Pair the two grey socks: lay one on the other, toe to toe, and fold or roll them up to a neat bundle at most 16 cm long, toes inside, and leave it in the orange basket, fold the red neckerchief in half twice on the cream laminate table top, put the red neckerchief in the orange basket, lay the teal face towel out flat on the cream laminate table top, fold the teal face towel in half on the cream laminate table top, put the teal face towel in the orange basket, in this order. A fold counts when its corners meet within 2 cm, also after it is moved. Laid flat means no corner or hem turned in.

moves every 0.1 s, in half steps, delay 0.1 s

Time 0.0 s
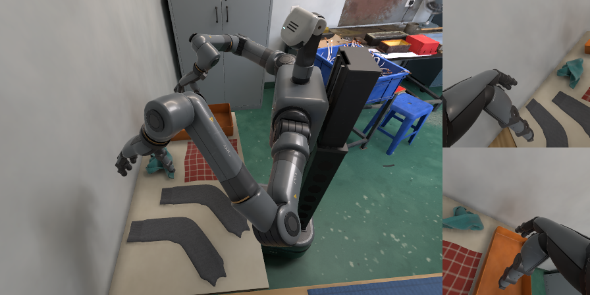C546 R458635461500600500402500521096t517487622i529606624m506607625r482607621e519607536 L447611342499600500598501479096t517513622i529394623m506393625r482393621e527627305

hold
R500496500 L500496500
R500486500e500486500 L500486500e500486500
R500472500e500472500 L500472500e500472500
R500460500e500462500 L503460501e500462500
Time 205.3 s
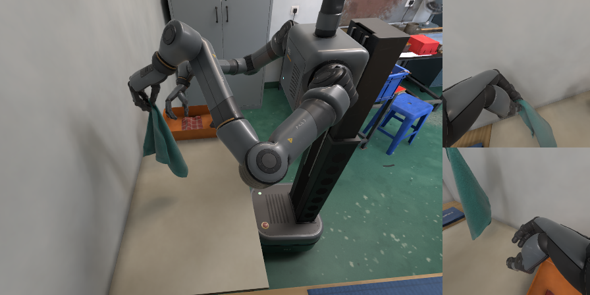C546 R447646444526577442409500459034t517521624i526572625m506572625r485572621e533630526 L441590388486598514596511524000t514461624i524450625m506452624r487452621e519595325

hold
hold
hold
hold
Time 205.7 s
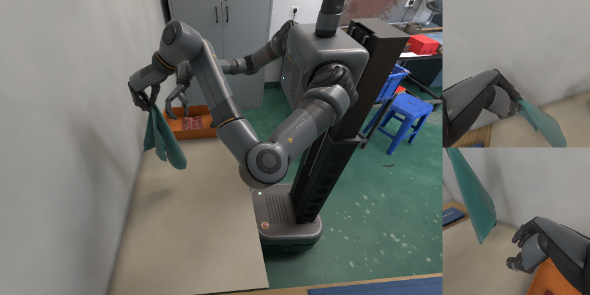C546 R447646444526577442409500459034t517521624i526572625m506572625r485572621e533630526 L441590388486598514596511524000t514461624i524450625m506452624r487452621e519595325

hold
hold
hold
hold
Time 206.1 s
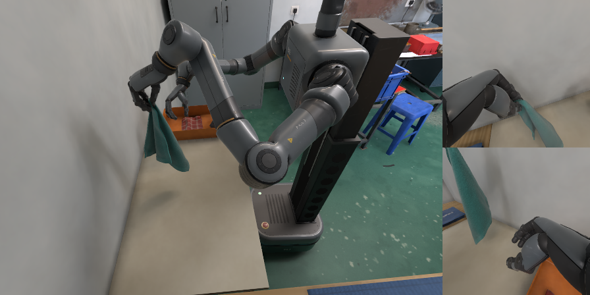C546 R447646444526577442409500459034t517521624i526572625m506572625r485572621e533630526 L441590388486598514596511524000t514461624i524450625m506452624r487452621e519595325

hold
hold
hold
hold
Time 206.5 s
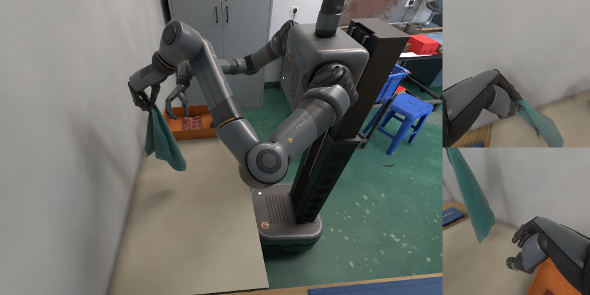C546 R447646444526577442409500459034t517521624i526572625m506572625r485572621e533630526 L441590388486598514596511524000t514461624i524450625m506452624r487452621e519595325

hold
hold
hold
hold
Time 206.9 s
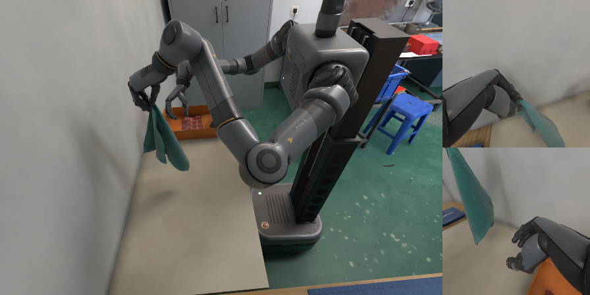C546 R447646444526577442409500459034t517521624i526572625m506572625r485572621e533630526 L441590388486598514596511524000t514461624i524450625m506452624r487452621e519595325

hold
hold
hold
hold
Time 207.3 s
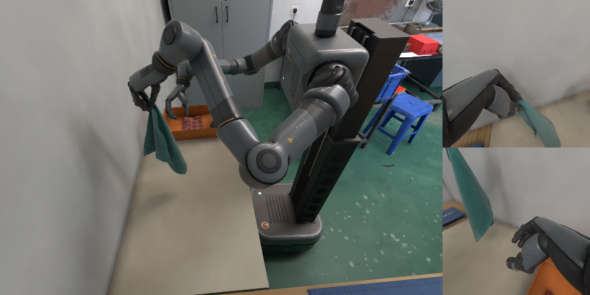C546 R447646444526577442409500459034t517521624i526572625m506572625r485572621e533630526 L441590388486598514596511524000t514461624i524450625m506452624r487452621e519595325

hold
hold
hold
hold
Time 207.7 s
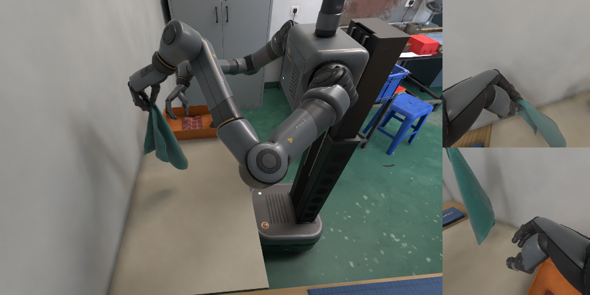C546 R447646444526577442409500459034t517521624i526572625m506572625r485572621e533630526 L441590388486598514596511524000t514461624i524450625m506452624r487452621e519595325

hold
hold
hold
hold
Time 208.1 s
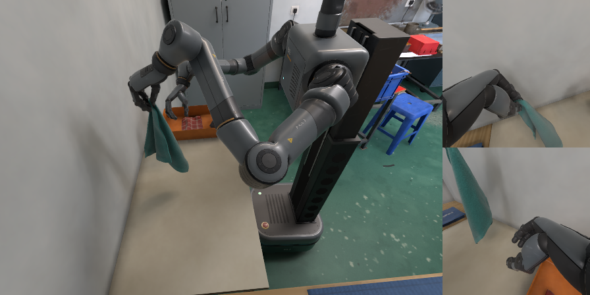C546 R447646444526577442409500459034t517521624i526572625m506572625r485572621e533630526 L441590388486598514596511524000t514461624i524450625m506452624r487452621e519595325

hold
hold
hold
hold
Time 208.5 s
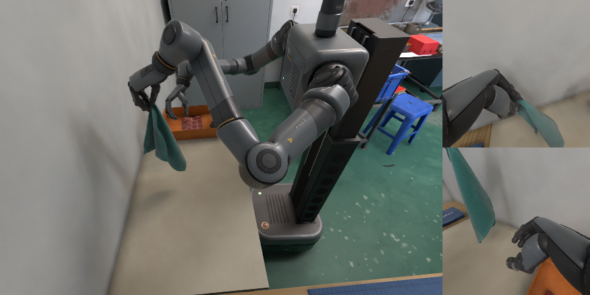C546 R447646444526577442409500459034t517521624i526572625m506572625r485572621e533630526 L441590388486598514596511524000t514461624i524450625m506452624r487452621e519595325

hold
hold
hold
hold
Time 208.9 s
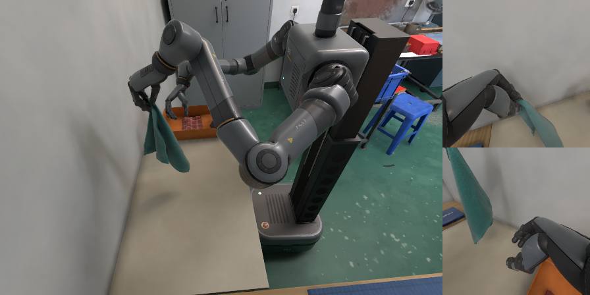C546 R447646444526577442409500459034t517521624i526572625m506572625r485572621e533630526 L441590388486598514596511524000t514461624i524450625m506452624r487452621e519595325

hold
hold
hold
hold
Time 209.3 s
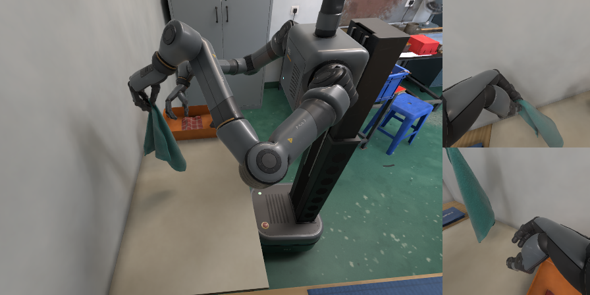C546 R447646444526577442409500459034t517521624i526572625m506572625r485572621e533630526 L441590388486598514596511524000t514461624i524450625m506452624r487452621e519595325

hold
hold
hold
hold
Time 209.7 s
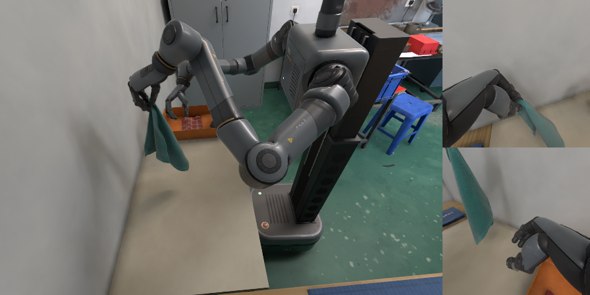C546 R447646444526577442409500459034t517521624i526572625m506572625r485572621e533630526 L441590388486598514596511524000t514461624i524450625m506452624r487452621e519595325

hold
hold
hold
hold
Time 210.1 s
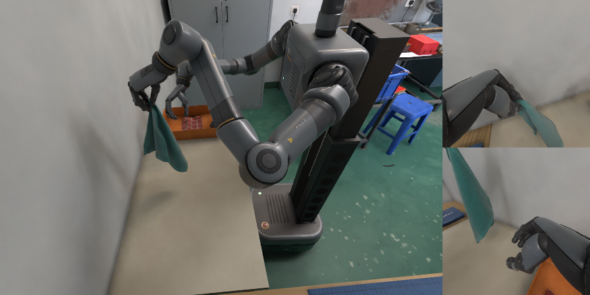C546 R447646444526577442409500459034t517521624i526572625m506572625r485572621e533630526 L441590388486598514596511524000t514461624i524450625m506452624r487452621e519595325

hold
hold
hold
hold
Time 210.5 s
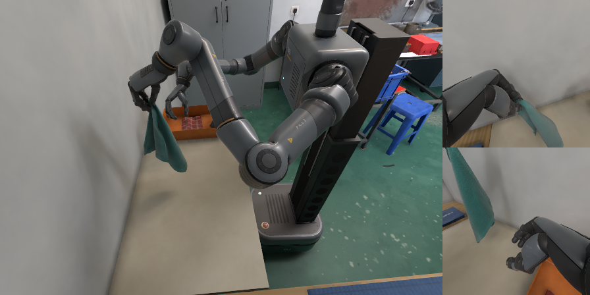C546 R447646444526577442409500459034t517521624i526572625m506572625r485572621e533630526 L441590388486598514596511524000t514461624i524450625m506452624r487452621e519595325

hold
hold
hold
hold
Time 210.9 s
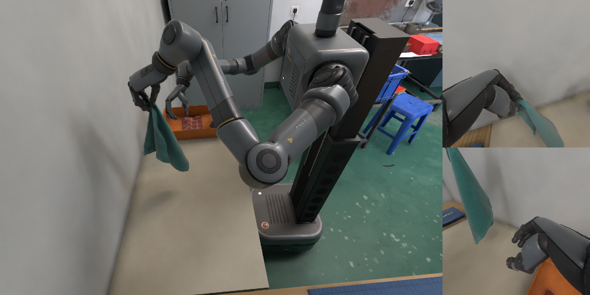C546 R447646444526577442409500459034t517521624i526572625m506572625r485572621e533630526 L441590388486598514596511524000t514461624i524450625m506452624r487452621e519595325

hold
hold
hold
hold
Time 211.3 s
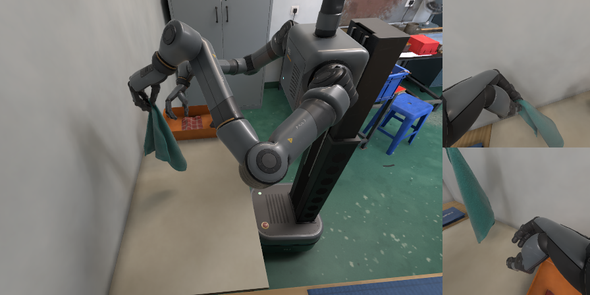C546 R447646444526577442409500459034t517521624i526572625m506572625r485572621e533630526 L441590388486598514596511524000t514461624i524450625m506452624r487452621e519595325

hold
hold
hold
hold
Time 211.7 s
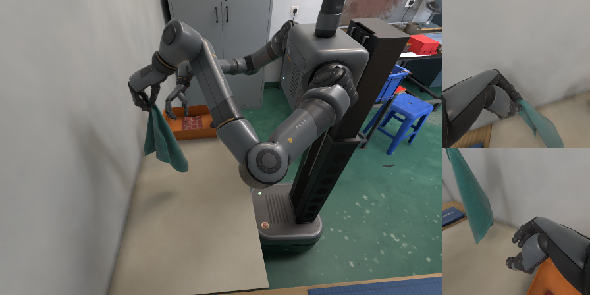C546 R447646444526577442409500459034t517521624i526572625m506572625r485572621e533630526 L441590388486598514596511524000t514461624i524450625m506452624r487452621e519595325

hold
hold
hold
hold
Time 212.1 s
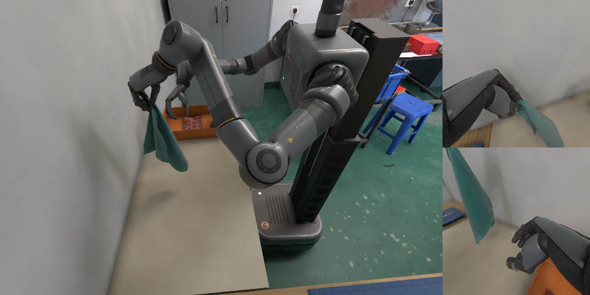C546 R447646444526577442409500459034t517521624i526572625m506572625r485572621e533630526 L441590388486598514596511524000t514461624i524450625m506452624r487452621e519595325

hold
hold
hold
hold
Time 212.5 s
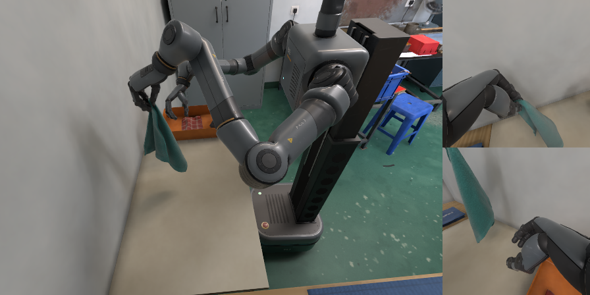C546 R447646444526577442409500459034t517521624i526572625m506572625r485572621e533630526 L441590388486598514596511524000t514461624i524450625m506452624r487452621e519595325

hold
hold
hold
hold
